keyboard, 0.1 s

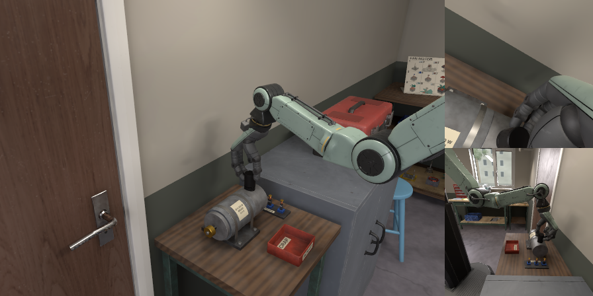R 92 516 926, 22 94 -25, -60 33 73, 30, tips 18 31 148, 31 81 150, 7 80 150, -14 52 68. Camera 673, 0 41 91, 100 -1 0

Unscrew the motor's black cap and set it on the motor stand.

> d1 q8 x15
